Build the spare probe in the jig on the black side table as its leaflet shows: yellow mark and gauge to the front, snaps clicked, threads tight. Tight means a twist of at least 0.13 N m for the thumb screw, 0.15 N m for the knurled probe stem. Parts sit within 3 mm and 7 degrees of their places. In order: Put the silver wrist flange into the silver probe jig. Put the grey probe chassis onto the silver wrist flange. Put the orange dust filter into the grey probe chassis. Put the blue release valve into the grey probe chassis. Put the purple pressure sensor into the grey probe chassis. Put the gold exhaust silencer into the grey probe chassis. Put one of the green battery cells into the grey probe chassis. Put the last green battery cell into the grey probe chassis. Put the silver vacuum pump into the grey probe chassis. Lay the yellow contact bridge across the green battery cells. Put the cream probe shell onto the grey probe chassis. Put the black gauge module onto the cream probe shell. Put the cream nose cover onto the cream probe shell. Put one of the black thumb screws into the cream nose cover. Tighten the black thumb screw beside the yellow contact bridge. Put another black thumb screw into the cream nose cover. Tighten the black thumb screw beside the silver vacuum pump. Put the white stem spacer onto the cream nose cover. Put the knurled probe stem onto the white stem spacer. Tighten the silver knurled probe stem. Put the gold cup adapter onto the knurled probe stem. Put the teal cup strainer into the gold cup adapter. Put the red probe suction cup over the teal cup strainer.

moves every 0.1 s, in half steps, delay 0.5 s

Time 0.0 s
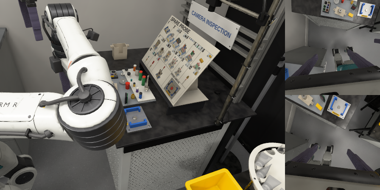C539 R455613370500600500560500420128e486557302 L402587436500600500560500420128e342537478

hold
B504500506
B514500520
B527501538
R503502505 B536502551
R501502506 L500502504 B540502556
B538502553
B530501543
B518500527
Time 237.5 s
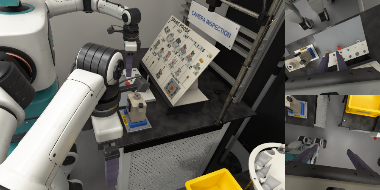C539 R485613320500600500535500406128e456571256 L494635453500600500487500599030e439571505

L481556572500490500500e462512511
L488546542e480508505
L497532514502498499500e496508500
L500518500e502504499
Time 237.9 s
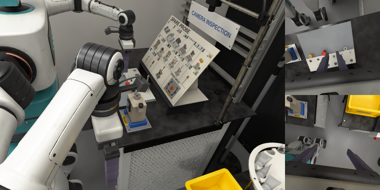C539 R485613320500600500535500406128e456571256 L488645476500600499473501596030e423576514

hold
hold
hold
hold
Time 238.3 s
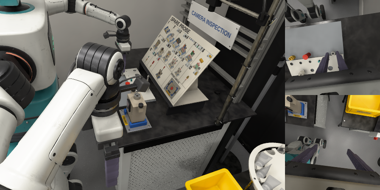C539 R485613320500600500535500406128e456571256 L484656491500600499465501594030e414578517

hold
hold
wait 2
L502510499
L503520501
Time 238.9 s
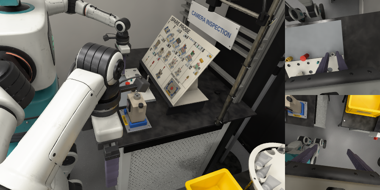C539 R485613320500600500535500406128e456571256 L484659491500600500465500594030e414579517

L503524501
L500518500
L500510500
L500504500
hold
L500500500501502502479
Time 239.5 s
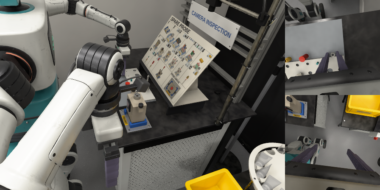C539 R485613320500600500535500406128e456571256 L485661491500600500465500594030e415580516

hold
L500500500500500500500
hold
hold
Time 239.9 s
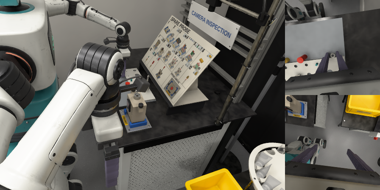C539 R485613320500600500535500406128e456571256 L485663491500600500465500594030e415581516

hold
hold
hold
L501478497500498500500
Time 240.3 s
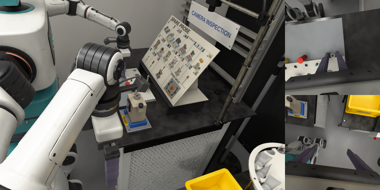C539 R485613320500600500535500406128e456571256 L485663491500600500466500594030e416581516

L503456489500496500500
L510448459500484500500
L520450429500472500500
L524454416501464502500
L525456413498460501500
L523460414498456501500e556482476
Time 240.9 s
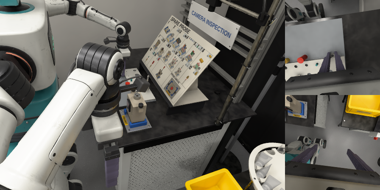C539 R485613320500600500535500406128e456571256 L485662491500600500465500594018e415580516

L521460415500452500500e559484469
L522462417500450500500e558490465
L522466417500450500500e556490464
L521466419500450500500e557488459
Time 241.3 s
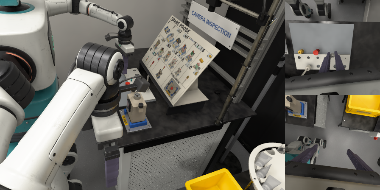C539 R485613320500600500535500406128e456571256 L488650478500600501448499585018e423578514

L521466419500448500500e555486455
L523466418497448499500e553484452
L522466417497450499500e552482447
L524466416500450500500
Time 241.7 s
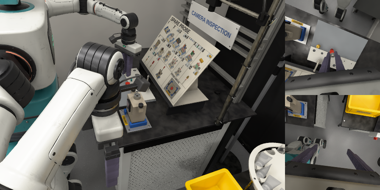C539 R485613320500600500535500406128e456570256 L493641459500600500421500562018e435575507

L523468414500452500500
L524468411499456498500
L524470408499458498500
L524474408500464500500
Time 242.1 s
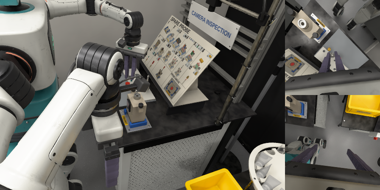C539 R485613320500600500535500406128e456571256 L497634440500600500404500527018e448572496

L522482417500472500500
L514502450499484498500
L504520484499494498500e504502488
L500518500
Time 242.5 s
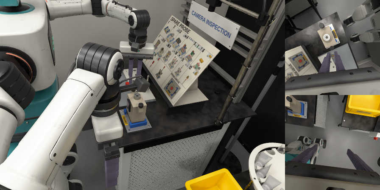C539 R485613320500600500535500406128e457571256 L502627421500600500400500491018e459568482

hold
hold
hold
hold
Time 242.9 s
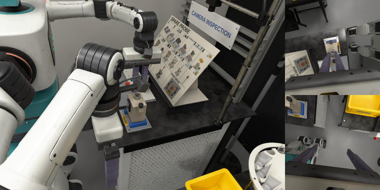C539 R485613320500600500535500406128e457571256 L506623404499600500405500470018e466566466

hold
hold
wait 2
L500502500
L498504501
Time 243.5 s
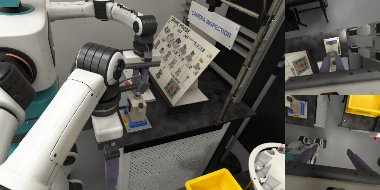C539 R485613320500600500535500406128e457571256 L506625404500600500405500469018e465566466

L498508501
L500510500
L500510500500498500500
L500510500
L500510500
L500510500
L500506500
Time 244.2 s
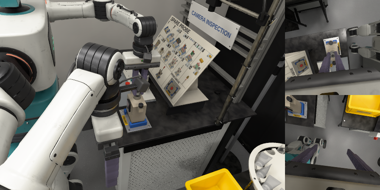C539 R485613320500600500535500406128e457571256 L506627404500600500405500469018e465566467

hold
hold
hold
L500500500500500500510
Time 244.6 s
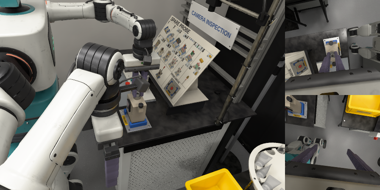C539 R485613320500600500535500406128e457571256 L506629404500600500405500469018e465568467

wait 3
L501496502
L502480503500498500500
L503464510500494500508
L507470535500474500500
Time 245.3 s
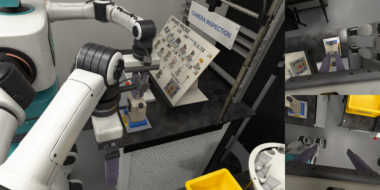C539 R485613320500600500535500406128e457571256 L506629404500600500405500469028e465568467

L515486563500452500500
L519498575500440500500
L517504571500434500500
L514506566500432500500e480498540
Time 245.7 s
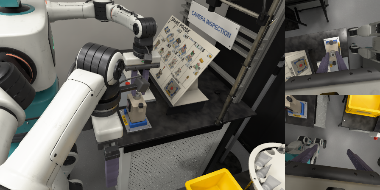C539 R485613320500600500535500406128e457571256 L507626405500600500405500467036e465567467

L515508563500430500500e481494535
L515508563500428500500e486502527
L515510563501428502500e485506525
L515510563500430500500
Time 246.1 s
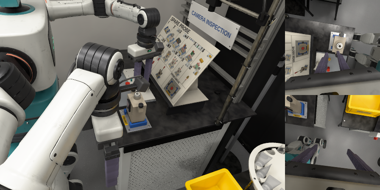C539 R485613320500600500535500406128e457571256 L510623418500600500424500435036e463566474

L515512563502430499500
L516514565502432499500
L517518567500434500500
L517522567500440500500
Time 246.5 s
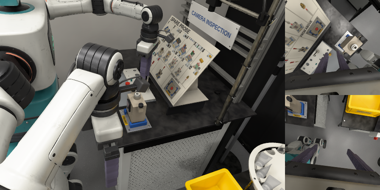C539 R485613320500600500535500406128e456571256 L513625432500600500469500405036e459566482

L515526563500452500500
L509530539500472500500
L503530512e498506504
L500518500502498499500
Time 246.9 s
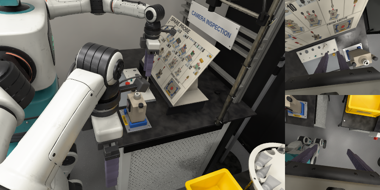C539 R485613320500600500535500406128e456571256 L517628447500600500522500402036e455568488

hold
hold
hold
hold
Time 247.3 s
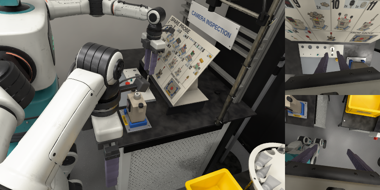C539 R485613320500600500535500406128e456571256 L520634457500600499550500413036e453571491

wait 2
L500516500
L500534500
L500556500
L500570500
L500576500
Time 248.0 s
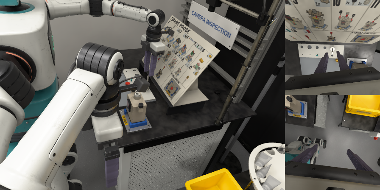C539 R485613320500600500535500406128e456571256 L520636457500600500550500414036e453571491

L500572500
L500554500
L500534500
L500516500
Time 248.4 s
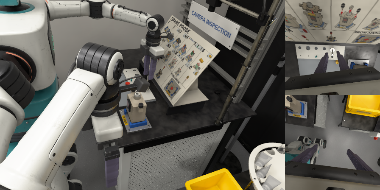C539 R485613320500600500535500406128e456571256 L520643457500600500550500414036e453574491

hold
hold
L500500500500500500477
hold
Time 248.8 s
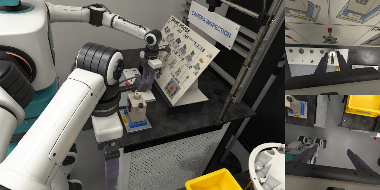C539 R485613320500600500535500406128e456571256 L520658457500600500550500414036e452582490

hold
hold
L500500500
hold
hold
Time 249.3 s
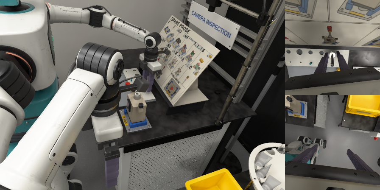C539 R485613320500600500535500406128e456571256 L520660457500600500550500414036e452583489

hold
L500480500
L500460496500498500500e502476503
L493446474500484500500e505466501
L488440449500470500500
L483438438501458502500
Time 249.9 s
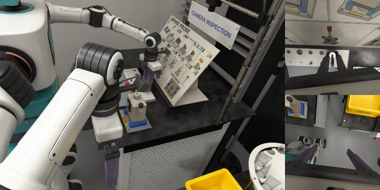C539 R485613320500600500535500406128e456571256 L520660457500600500550500414024e452583489

L483442433498452501500
L483448433498448501500
L484450435498446501500
L483450433500444500500
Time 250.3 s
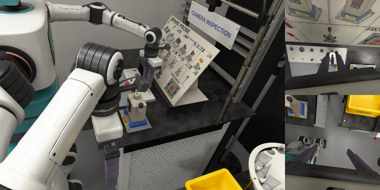C539 R485613320500600500535500406128e456571256 L519652455500600500555500416024e453579490

L484452435500442500500
L485454432498444501500e518470468
L483454433498444501500e519468465
L483452429500446500500e518474461
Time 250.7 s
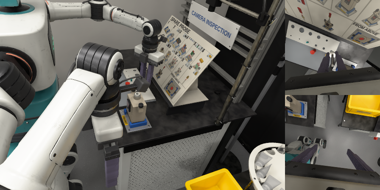C539 R485613320500600500535500406128e457571256 L515640441500600500581500441024e456574487

L482454427500450500500
L483462429500460500500
L485476437500468500500
L491498461498482501500
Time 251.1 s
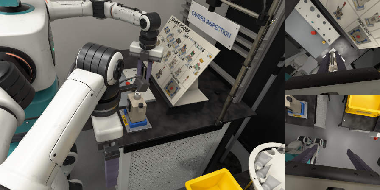C539 R485613320500600500535500406128e457571256 L512629426500600500598500480024e460568480

L496516486
L500516500
hold
hold
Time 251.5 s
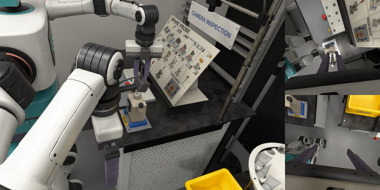C539 R485613320500600500535500406128e457571256 L507619410500600500599500517024e464563470

hold
hold
hold
hold
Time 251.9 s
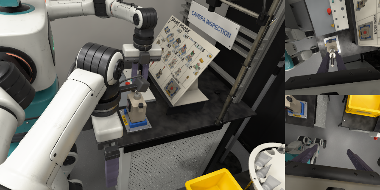C539 R485613320500600500535500406128e457571256 L506620405500600500597500525024e465564467

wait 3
L497504499
L497508499
L500510500
L501510502
L500510500
L500510500
L500508500
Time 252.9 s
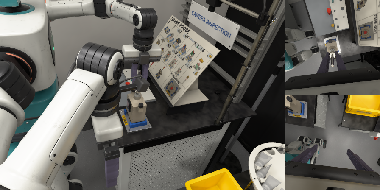C539 R485613320500600500535500406128e457571256 L506621405500600500597500524024e465564467

L500508500
L500510500
L500510500
L500510500
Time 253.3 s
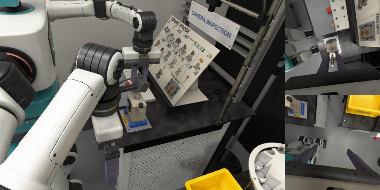C539 R485613320500600500535500406128e457571256 L506623405500600500597501524024e465565468

L500508500
hold
L500504500500500500500
hold
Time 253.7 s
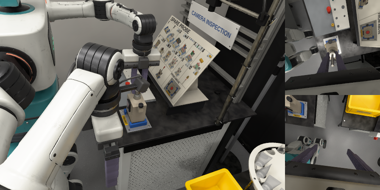C539 R485613320500600500535500406128e457571256 L506625405500600500597500524024e465566468

L500500500
hold
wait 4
L500502500500548500500
L500502500500598500500
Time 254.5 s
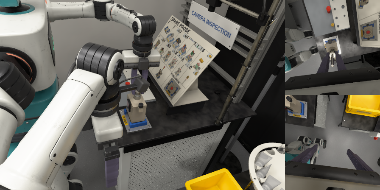C539 R485613320500600500535500406128e457571256 L506626405500600500597500524024e465567468

L500502500500614500500
L500502500500616500500e500498500
L500502500500616500500
L500502500500616500500
L500502500500616500500
L500502500500614500500e500498500
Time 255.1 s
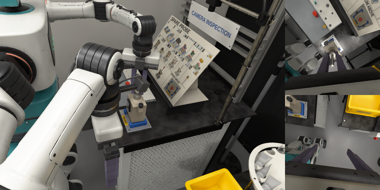C539 R485613320500600500535500406128e457571256 L506626405500600500597500477024e465568468

L500502500500614500500
L500502500500616500500
L500502500500616500500
L500502500500616500500e500498500
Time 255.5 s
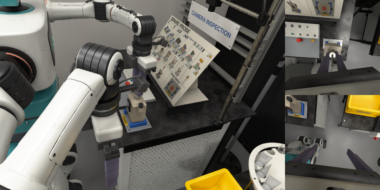C539 R485613320500600500535500406128e456571256 L506626405500600500544500410024e465568468

L500502500500616500500
L500502500500616500500
L500502500500616500500
L500502500500616500500e500498500
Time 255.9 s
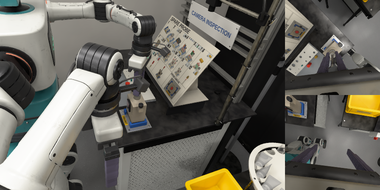C539 R485613320500600500535500406128e456571256 L506626405500600500458500409024e465568468

L500502500500614500500
L500502500500614500500
L500502500500616500500
L500502500500616500500e500498500
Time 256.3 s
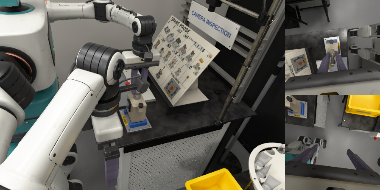C539 R485613320500600500535500406128e456571256 L506626405500600500403500475024e465568468

L500502500500616500500
L500502500500616500500
L500502500500614500500
L500502500500614500500e500500500
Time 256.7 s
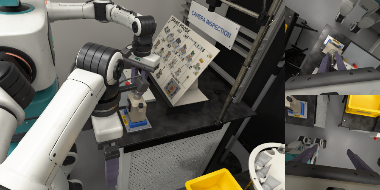C539 R485613320500600500535500406128e457571256 L506626405500600500419500559024e465568468

L500502500500616500500
L500502500500608500510
L500502500500566500508
L500502500500522500500
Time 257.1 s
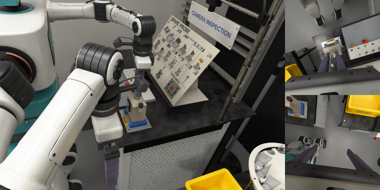C539 R485613320500600500535500406128e456571256 L506626405500600500494500600024e465569468

L500502500500504500500
hold
L500500500
L500500500500490500500
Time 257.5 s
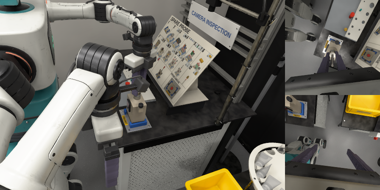C539 R485613320500600500535500406128e456571256 L506626405500600500568500573024e465569468

L500500500500450500500e500492500
L500498500500408500500
L500498500500388500500
L500500500500384500500
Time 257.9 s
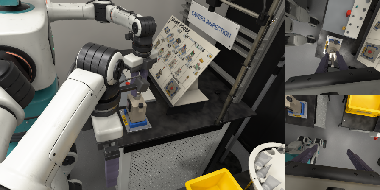C539 R485613320500600500535500406128e456571256 L506627405500600500572500570032e465569468

L500502500500384500500e500496500
L500500500500384500500
L500500500500384500500
L500500500500386500500
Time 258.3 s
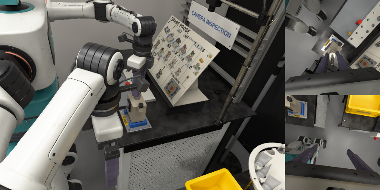C539 R485613320500600500535500406128e456570256 L506627405500600500531500595032e465568468

L500500500500386500500e500498500
L500500500500384500500
L500500500500384500500
L500500500501384502500e501496495
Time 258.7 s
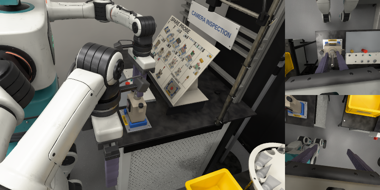C539 R485613320500600500535500406128e456570256 L506627405500600500446500584032e465568468

L500500500501384502500
L500498500500386500500
L500498500499386498500
L500500500500384500500e500496500
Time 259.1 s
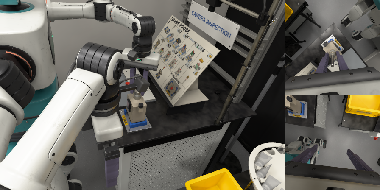C539 R485613320500600500535500406128e456570256 L506627405500600500401500511032e465569468

L500500500500384500500
L500500500500384500500
L500502500498384501500e500496500
L500500500498386501500
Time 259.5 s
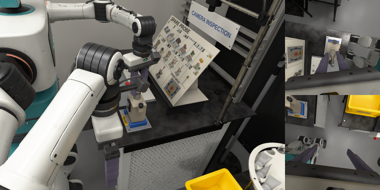C539 R485613320500600500535500406128e457572256 L506626405500600500428500430032e465568468

L500498500500386500500
L500500500500384500500
L500500500500384500500
L500500500500384500500e500498500
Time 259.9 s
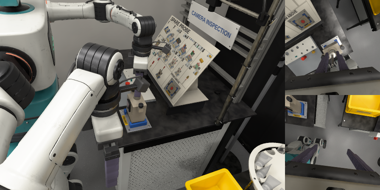C539 R485613320500600500535500406128e456571256 L506627405500600500509500400032e465568468

L500500500500384500500
L500500500500394500481
L500500500500434500500
hold
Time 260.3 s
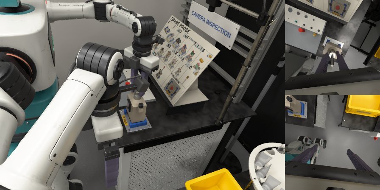C539 R485613320500600500535500406128e457571256 L506627405500600500583500444032e465568468

hold
L500500500500500500500
hold
hold
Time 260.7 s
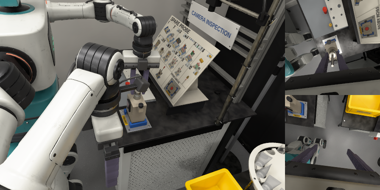C539 R485613320500600500535500406128e457571256 L506627405500600500598500521032e465568468

hold
L500500500500548500500e498492504
L500500500500598500500
L500500500500614500500
L500500500500616500500
